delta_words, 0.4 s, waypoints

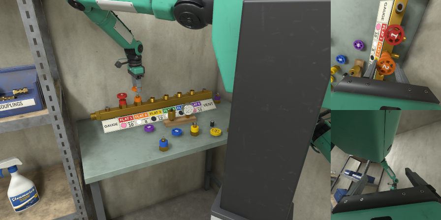R 326 277 664, -75 -60 28, 58 -41 70, 110. L -159 431 1120, 0 100 -1, -46 0 89, 49. Base. Camera 609, -1 45 89, 100 2 0

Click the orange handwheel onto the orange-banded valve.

R right 0 tipaway 0 L right 1 down 21 close 10 B500500500
